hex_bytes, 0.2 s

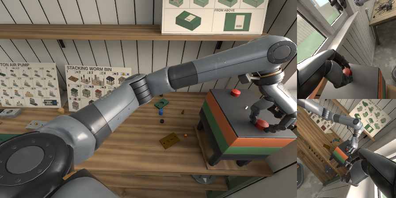R 397 175 -35, 0 100 1, -17 -1 99, 24, tips 16 26 124, 25 67 124, 6 67 125, -13 40 66. L 357 313 231, 0 100 -3, -69 2 72, 22, tips 17 -26 123, 25 -63 124, 6 -66 124, -14 -43 56. Base. Head 30 42. Camera 614, 0 67 74, 100 0 0

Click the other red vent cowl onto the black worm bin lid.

800800800800800800C0080080080080080080080080080080080080080B8097F3800800800C6B7E790184780677982780077F833800800800800800800800800
